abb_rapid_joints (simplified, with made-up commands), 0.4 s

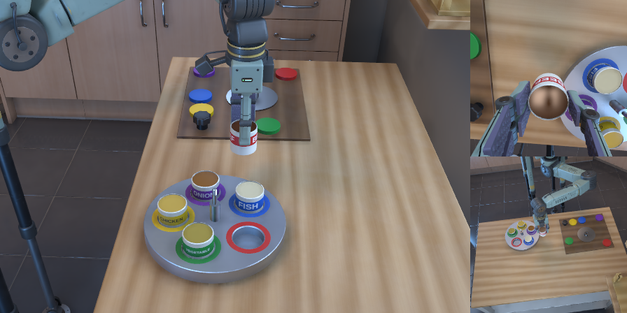R joints -29 106 82 107 -107 -93 -72, 642 -207 120, 0 1 -100, -13 -99 -1, 48. Torso joints 618. Camera 478 -1017 659, 15 79 -59, 98 -17 1
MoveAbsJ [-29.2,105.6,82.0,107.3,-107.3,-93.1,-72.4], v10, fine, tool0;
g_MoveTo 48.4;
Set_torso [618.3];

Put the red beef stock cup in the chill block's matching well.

MoveAbsJ [-13.8,107.0,84.5,98.3,-107.6,-92.8,-78.5], v300, fine, tool0;
g_MoveTo 44.6;
